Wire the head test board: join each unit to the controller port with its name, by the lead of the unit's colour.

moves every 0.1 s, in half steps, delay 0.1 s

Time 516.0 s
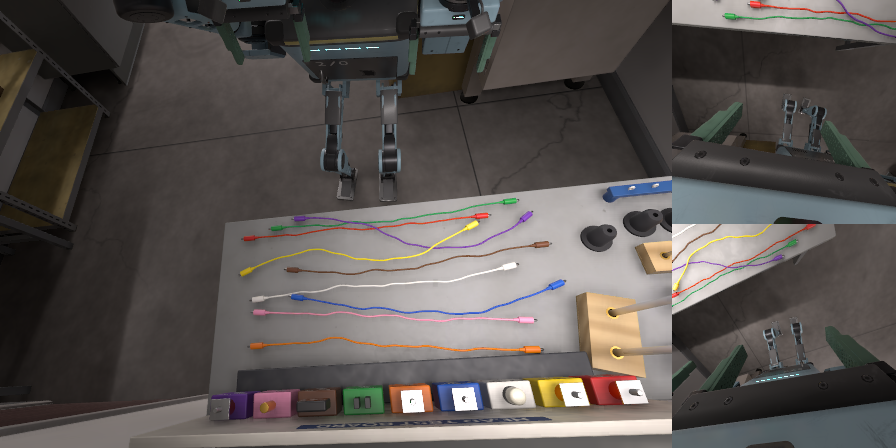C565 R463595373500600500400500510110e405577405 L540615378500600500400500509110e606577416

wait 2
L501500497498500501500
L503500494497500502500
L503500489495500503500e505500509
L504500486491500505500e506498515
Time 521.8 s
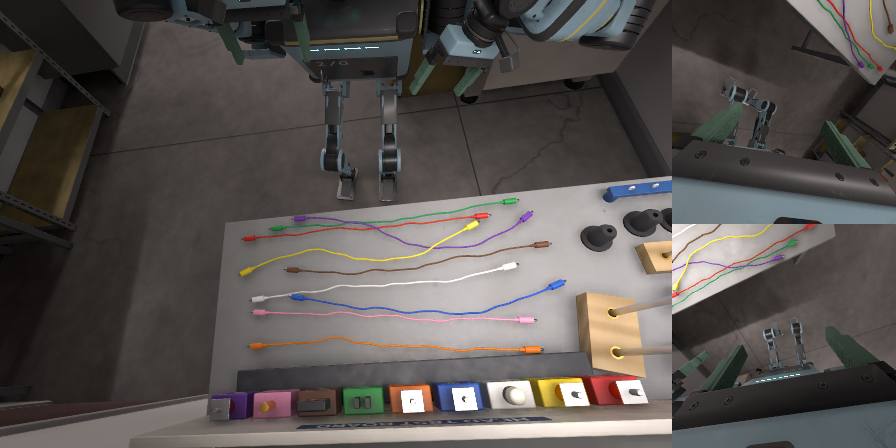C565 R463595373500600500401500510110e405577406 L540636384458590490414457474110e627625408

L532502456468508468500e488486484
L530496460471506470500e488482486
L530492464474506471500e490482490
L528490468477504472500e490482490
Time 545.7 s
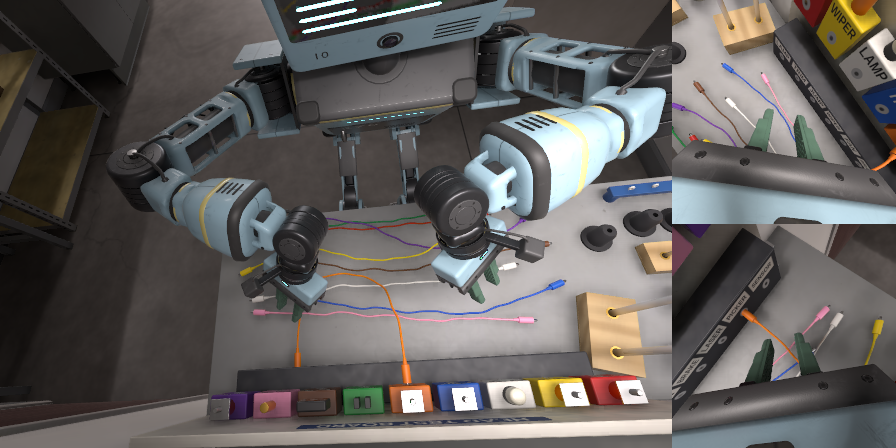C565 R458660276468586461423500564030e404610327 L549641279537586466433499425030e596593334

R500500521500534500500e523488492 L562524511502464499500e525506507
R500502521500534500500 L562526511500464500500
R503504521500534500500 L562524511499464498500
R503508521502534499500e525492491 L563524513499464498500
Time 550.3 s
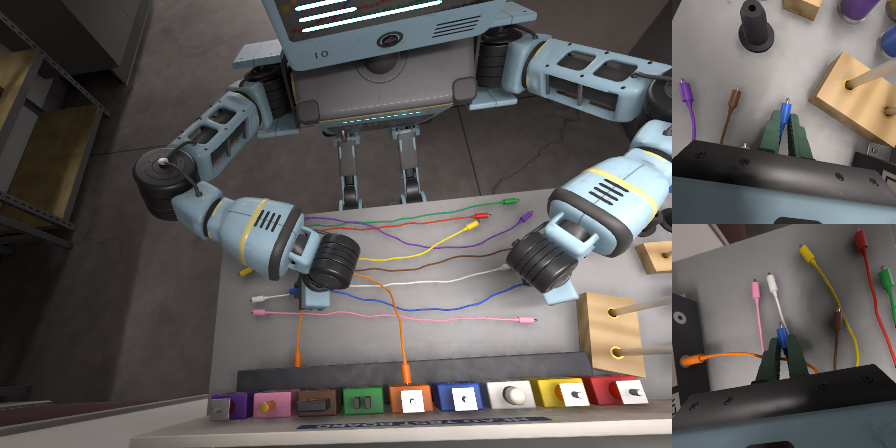C565 R460670289451587496492500600012e418608322 L592672291550587506514499401012e620608339

R520458555501466502500e495462519 L487464533501536502500
R527462559503466501500 L485468538500536500500
R536464551502466499500 L483474539500536500500
R547462538502466499500 L482476540501536502500
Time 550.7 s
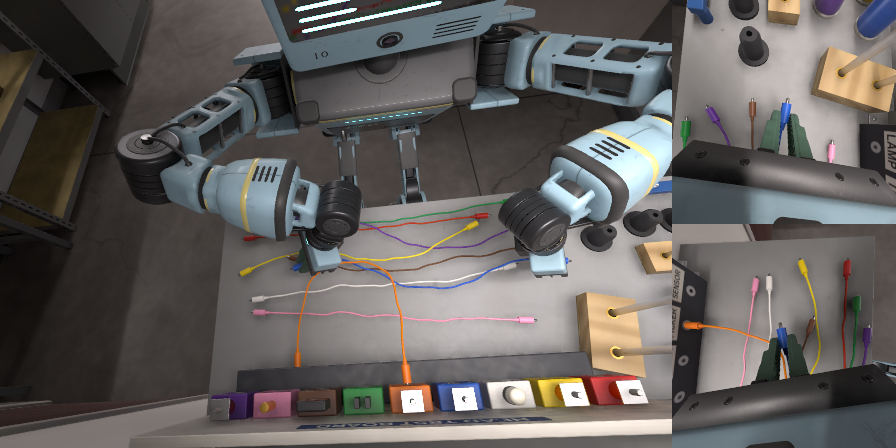C565 R464660301453587483466500594012e416600326 L589664299550586493486500401012e625604345

R559464519500466500500 L480480541503536501500
R569464504500464500500 L479480540502536499500e511482524
R571468491500464500500 L472478532500536500500
R571470483500466500500e546482496 L463476524501536502500
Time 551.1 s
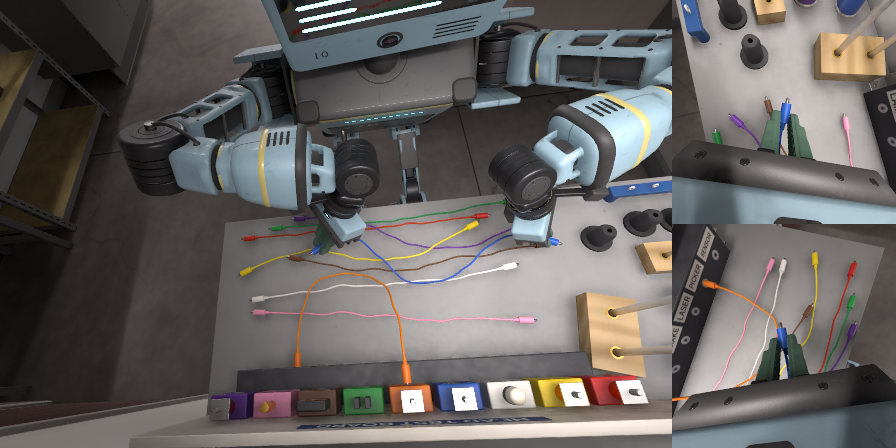C565 R478651306460587470440500580012e426594325 L584658308545586478456500410012e629600352

R571474475500466500500 L459482501503536501500
R571474471500464500500 L457488476502536499500
R569478467499464498500 L460496458500534500500e485508478
R567480464499464498500 L465502451501536502500e493526476
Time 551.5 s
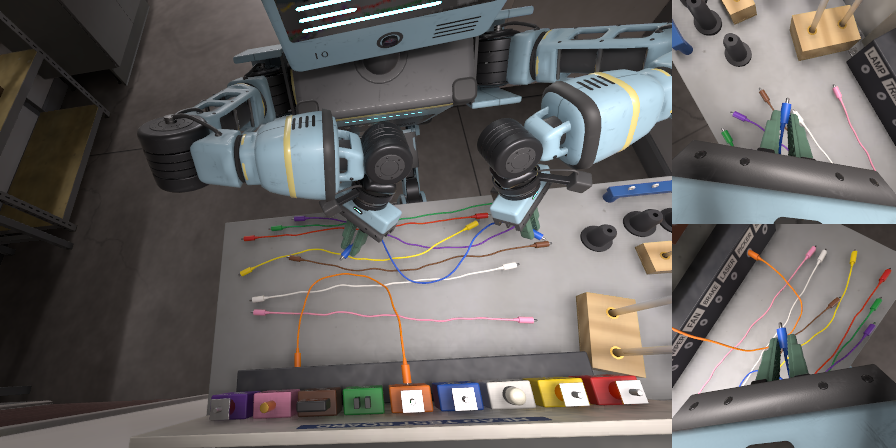C565 R492646301468587462423499564012e433592324 L576655308539586468436501423012e627598351

R567482459500464500500 L471508450501536502500
R565484453500464500500 L477514448499538503500
R561488446499466498500 L479518447498538501500
R558494444499466498500 L482520448500536500500
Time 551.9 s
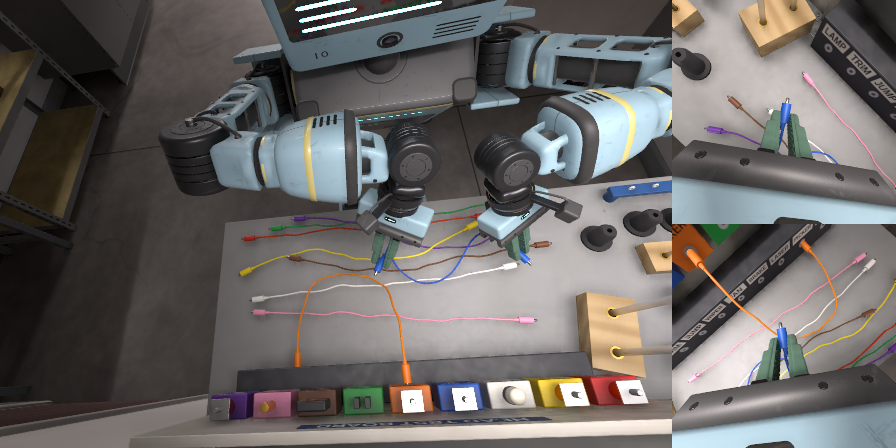C565 R508642291480587455408499539012e443594322 L569656296527587458416500446012e626604346

R553498440497464499500 L483522450500536500500
R551500436497462499500 L485524449501538502500
R548500435500464500500 L487526450501538502500
R544502436500466500500 L488524451501536502500
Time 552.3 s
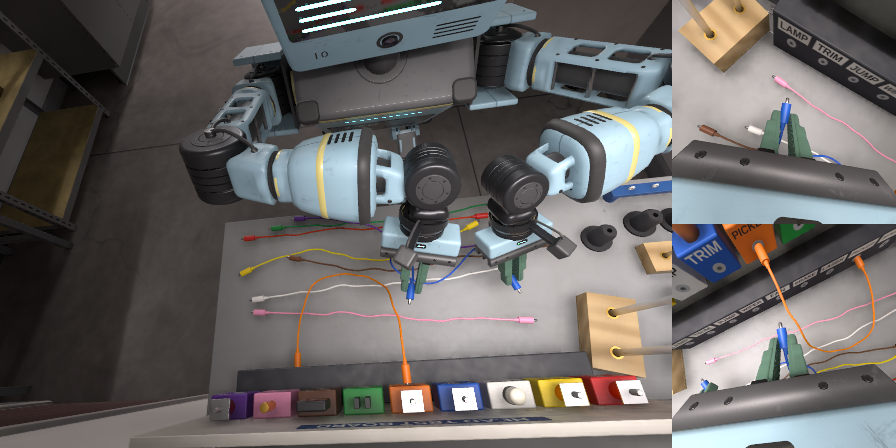C565 R518641280492587451401500516012e447597321 L566661286516587453405500468012e627608345

R538504437499472498500 L488526451500532500500e500518493
R530504439497482499500 L489526449498528501500e494514490
R522506441 L492528449498518501500
R515506445 L497530451
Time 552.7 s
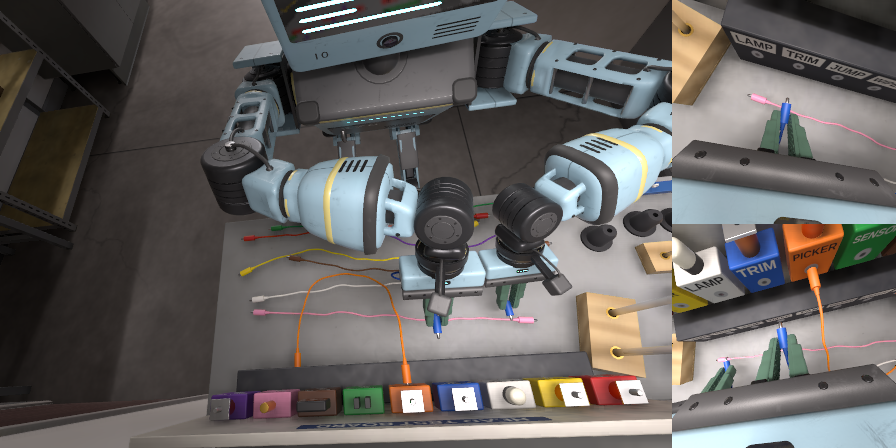C565 R526642266502587451400500496012e454602319 L564666275504587450400500492012e627612343

R506506455 L498526457500500500500
R500504468 L498518469
R499502482 L499510482
R501500490 L501504490
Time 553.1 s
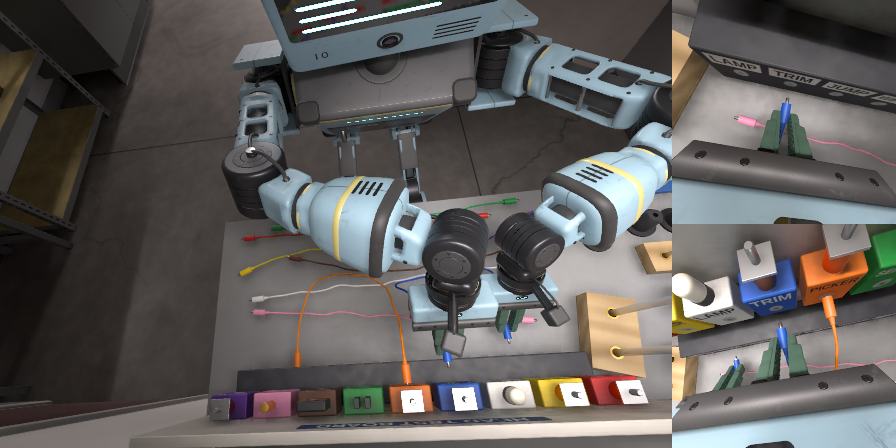C565 R528643256502587451400500495012e460605318 L563671266503587450400500495012e623616339

R501500495500498500500
hold
L500500500
hold
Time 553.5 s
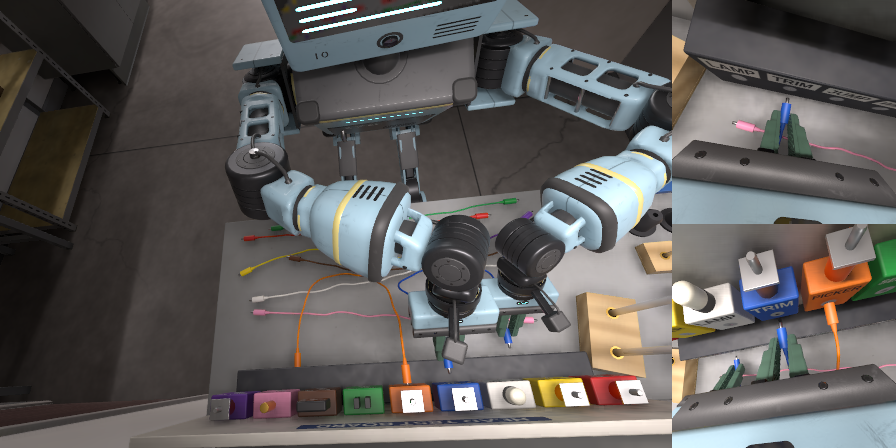C565 R528643255502587450400500495012e460606318 L563672265503587450400500495012e623616339

hold
R501500495 L500500493
R501498490 L499500487
R502498487 L501500486
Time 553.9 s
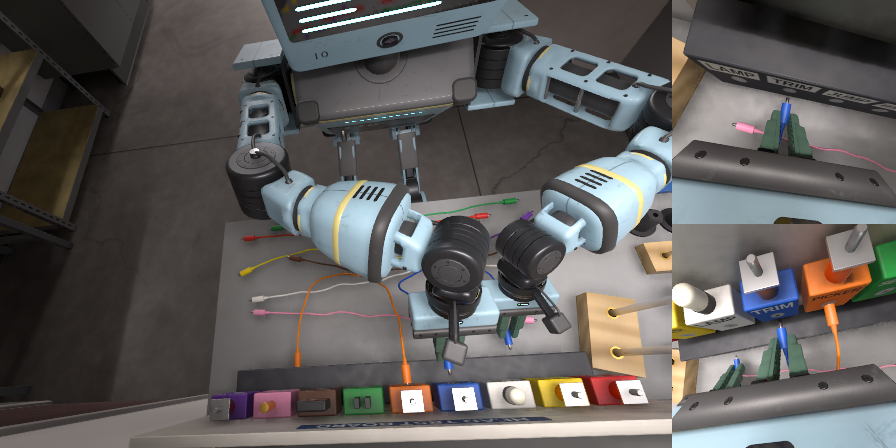C565 R528643254502587451400500495012e461606318 L563672263503587450400500494012e622616338

R502500487 L501500486
R501500486 L501500486
R502500483 L500500484
R502500476 L501500474
